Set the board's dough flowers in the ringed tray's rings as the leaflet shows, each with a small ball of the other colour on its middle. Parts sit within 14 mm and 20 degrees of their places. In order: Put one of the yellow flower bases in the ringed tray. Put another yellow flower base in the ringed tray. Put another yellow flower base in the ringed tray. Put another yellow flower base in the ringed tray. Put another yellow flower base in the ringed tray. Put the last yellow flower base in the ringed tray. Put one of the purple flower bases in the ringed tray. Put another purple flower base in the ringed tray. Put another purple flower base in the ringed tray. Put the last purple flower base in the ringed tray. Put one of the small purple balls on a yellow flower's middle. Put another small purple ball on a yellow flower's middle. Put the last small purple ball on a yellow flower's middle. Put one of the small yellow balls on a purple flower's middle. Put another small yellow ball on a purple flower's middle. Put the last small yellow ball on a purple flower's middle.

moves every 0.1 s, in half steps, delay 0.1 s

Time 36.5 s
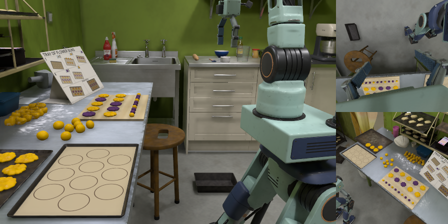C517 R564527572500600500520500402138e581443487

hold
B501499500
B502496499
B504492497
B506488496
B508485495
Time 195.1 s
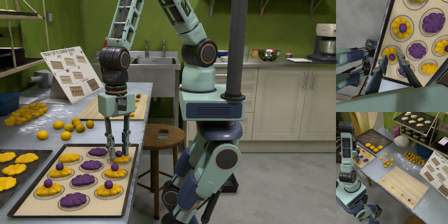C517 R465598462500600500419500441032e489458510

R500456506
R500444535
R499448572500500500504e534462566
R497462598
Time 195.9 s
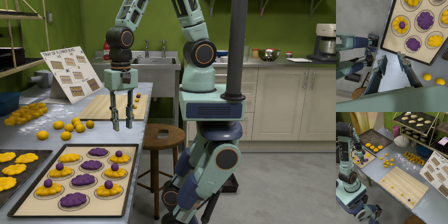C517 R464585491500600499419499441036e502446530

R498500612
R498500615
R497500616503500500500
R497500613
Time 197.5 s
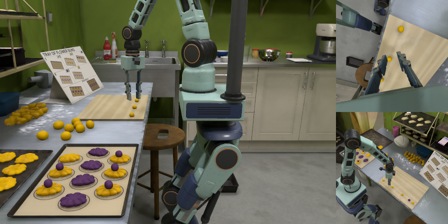C517 R462585591500600499419500441036e508445561

R497500613
R497500616
R497500616
R497502613
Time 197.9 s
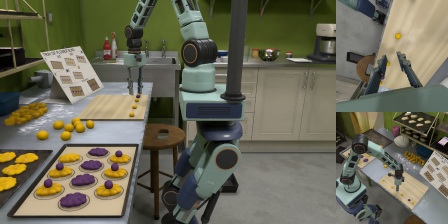C517 R461585616500600499419500441036e504450572

R498504612
R498508612
R498514603e492540563
R498522577
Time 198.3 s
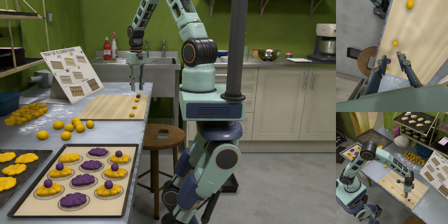C517 R460586640501600499419500441036e501458586

R499524545
R498516517
hold
hold
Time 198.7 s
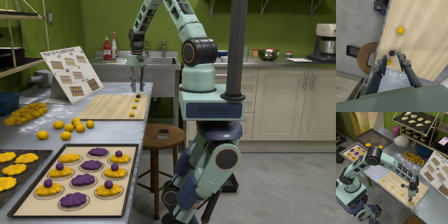C517 R460590649500600499419500441036e499464594

hold
R497516500
R496534499
R496538499
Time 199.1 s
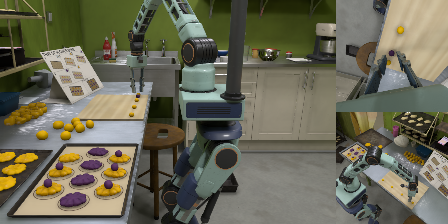C517 R460592649500600500419500441036e499464594

R499532499500500500482
R500520500
hold
R500502500
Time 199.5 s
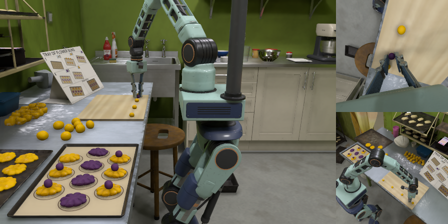C517 R460598649500600500419500441018e496468597

hold
hold
hold
hold
R500498500
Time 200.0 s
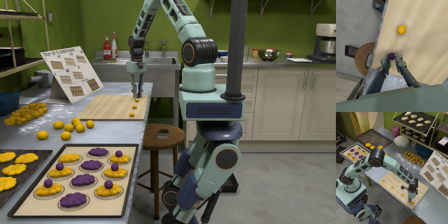C517 R460598649500600500419500441018e496468597

R500486500
R500472500
R500456500
R500450500
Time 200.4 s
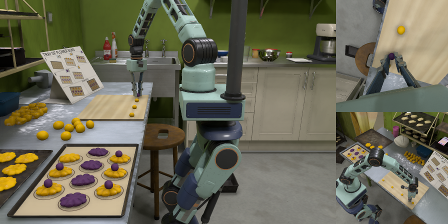C517 R460595649500600500419500441018e497466596

R500466500
hold
hold
hold
